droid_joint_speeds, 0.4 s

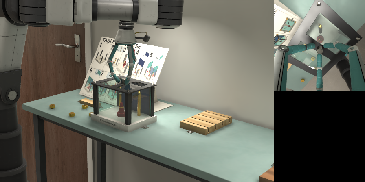R joints 87 45 -92 103 -91 89 51, 465 -142 169, -5 -1 -100, -99 -11 5, 29, tips 0 -20 199, 18 10 199, -18 11 199. Torso joints 456. Base. Camera -795 -1332 637, 72 64 -28, 67 -74 1

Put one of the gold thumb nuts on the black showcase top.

[0.06, -0.01, 0.03, 0.01, 0.06, 0.06, -0.02, 0.82, 0.000, 0.000, 0.000, 0.002, 0.001, 0.003, 0.000, 0.000, 0.000, 0.000, 0.000, 0.000, 0.000]
